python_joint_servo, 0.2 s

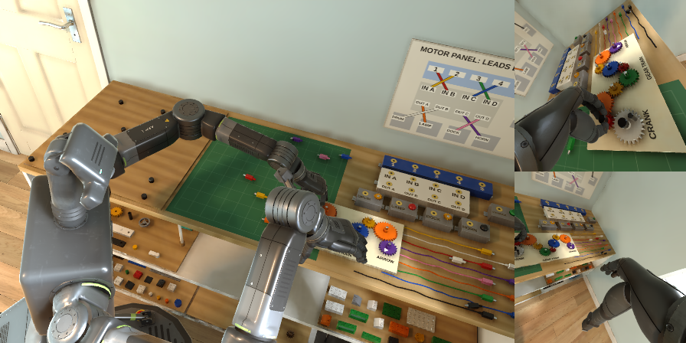R joints 122 41 -72 88 -101 98 -136, 565 -217 324, 0 0 -100, 100 0 0, 96, tips 15 -12 123, 21 106 124, 4 106 125, -13 107 122, -28 104 102. L joints 103 27 -97 71 74 -54 36, 692 118 47, 0 0 -100, -97 26 0, 11, tips 15 -33 124, 24 -59 124, 6 -60 125, -10 -40 60, -21 -40 54. Torso joints 178. Base. Camera 267 -631 1058, 21 66 -72, 96 -27 4
right.servo_j([2.137, 0.722, -1.262, 1.529, -1.764, 1.702, -2.374])
right.gripper.move(0.096)
right.move_thumb(0.015, -0.012, 0.123)
right.move_index(0.021, 0.106, 0.124)
right.move_middle(0.004, 0.106, 0.125)
right.move_ring(-0.013, 0.107, 0.122)
right.move_little(-0.028, 0.104, 0.102)
left.servo_j([1.804, 0.470, -1.699, 1.239, 1.288, -0.940, 0.631])
left.gripper.move(0.011)
left.move_thumb(0.015, -0.033, 0.124)
left.move_index(0.024, -0.059, 0.124)
left.move_middle(0.006, -0.060, 0.125)
left.move_ring(-0.010, -0.040, 0.060)
left.move_little(-0.021, -0.040, 0.054)
torso.move(0.178)
base.move(0.000, 0.000, 0.000)

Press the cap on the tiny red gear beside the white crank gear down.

right.servo_j([2.137, 0.723, -1.262, 1.532, -1.764, 1.702, -2.373])
left.servo_j([1.808, 0.471, -1.696, 1.239, 1.292, -0.946, 0.627])
left.gripper.move(0.000)
left.move_thumb(0.016, -0.040, 0.122)
left.move_index(0.023, -0.058, 0.124)
left.move_middle(0.006, -0.057, 0.124)
left.move_ring(-0.010, -0.041, 0.057)
left.move_little(-0.021, -0.041, 0.052)
